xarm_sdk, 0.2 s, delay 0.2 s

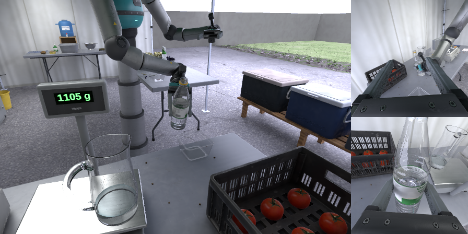R 382 -254 268, 34 -80 -49, -90 -42 6, 60. L 392 93 507, 8 -99 -7, -99 -8 -8, 80. Camera 616 -907 580, -33 84 -43, 93 36 0
right.set_servo_cartesian([382.5, -254.1, 268.0, 173.2, -60.5, -59.0])
right.set_gripper_position(640)
left.set_servo_cartesian([391.9, 92.9, 507.0, -132.4, -84.0, -133.1])
left.set_gripper_position(850)

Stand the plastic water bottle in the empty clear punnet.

right.set_servo_cartesian([404.2, -174.4, 261.9, 179.5, -69.7, -50.7])
right.set_gripper_position(589)
left.set_servo_cartesian([391.8, 93.1, 507.0, -132.3, -84.0, -133.2])
